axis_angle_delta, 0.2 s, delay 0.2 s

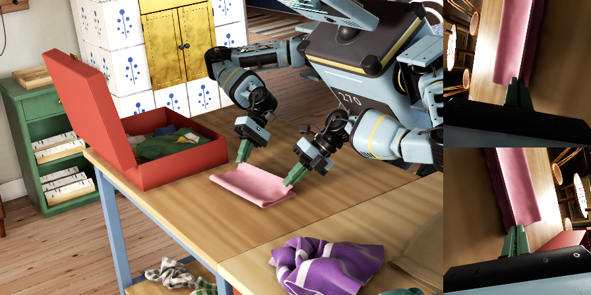R 523 -69 30, 68 37 -63, 68 0 73, 2. L 510 154 31, 70 -26 -66, -68 0 -73, 3. Base. Camera 1375 1458 791, -43 -82 -38, -86 50 -11

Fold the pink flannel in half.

right position: -0.2 -0.1 -0.3; rotation: -0.66 -0.73 -0.17 0.4; gripper: 0.0
left position: -0.3 -0.1 -0.4; rotation: 0.91 0.34 -0.24 0.1; gripper: 0.1
base: 0.0 0.0 0.0
